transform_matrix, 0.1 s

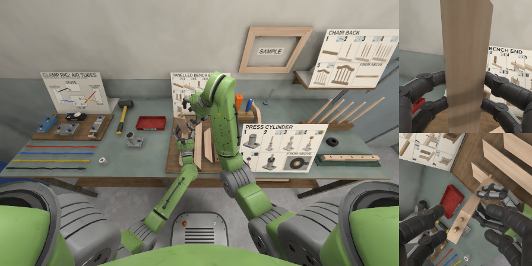R 538 34 338, 46 36 -81, -67 -46 -58, 49, tips 18 -32 147, 18 33 146, -18 32 147, -18 -33 147. L 576 90 181, 98 16 13, 15 -98 10, 37, tips 18 26 145, 18 -27 146, -18 -27 146, -18 26 146. Base. Head 0 54. Camera 107 -1 772, 58 0 -81, 0 -100 0
right matrix: 0.584 -0.668 0.460 0.538 -0.811 -0.461 0.361 0.034 -0.029 -0.584 -0.811 0.338; gripper: 0.049; thumb: 0.018 -0.032 0.147; index: 0.018 0.033 0.146; middle: -0.018 0.032 0.147; ring: -0.018 -0.033 0.147
left matrix: -0.148 0.147 0.978 0.576 0.077 -0.984 0.159 0.090 0.986 0.099 0.135 0.181; gripper: 0.037; thumb: 0.018 0.026 0.145; index: 0.018 -0.027 0.146; middle: -0.018 -0.027 0.146; ring: -0.018 0.026 0.146
base: 0.000 0.000 0.000
head: 0.001 0.944

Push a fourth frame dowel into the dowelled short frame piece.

right matrix: 0.584 -0.670 0.459 0.537 -0.811 -0.462 0.358 0.035 -0.028 -0.582 -0.813 0.338; thumb: 0.018 -0.033 0.147
left matrix: 0.093 0.171 0.981 0.567 0.086 -0.983 0.163 0.113 0.992 0.070 -0.106 0.189; gripper: 0.022; thumb: 0.018 -0.008 0.129; index: 0.018 0.021 0.118; middle: -0.018 0.021 0.118; ring: -0.018 -0.022 0.118
head: 0.002 0.943
